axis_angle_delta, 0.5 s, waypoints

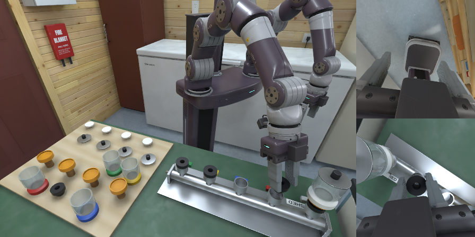R 566 -297 147, 33 -7 -94, -21 -98 0, 39. L 392 134 95, 0 0 -100, 0 -100 0, 94. Base. Camera 695 -672 537, -72 42 -54, 51 86 -2

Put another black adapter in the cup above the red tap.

right position: 0.0 0.0 -2.7; gripper: 2.9
left position: 0.0 0.0 0.0
base: 0.0 0.0 0.0
